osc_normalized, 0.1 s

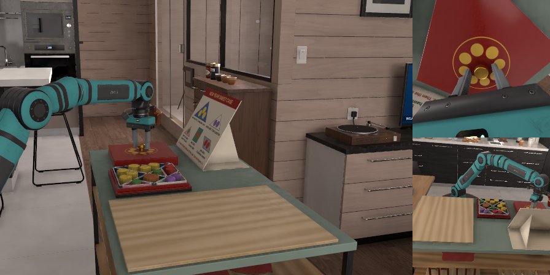R 594 749 59, 0 0 -100, -84 54 0, 46. Camera 666 -1063 512, 10 97 -23, 99 -10 1

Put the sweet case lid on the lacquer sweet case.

[0.002, -0.003, 0.002, 0.000, 0.000, 0.000, 0.88]
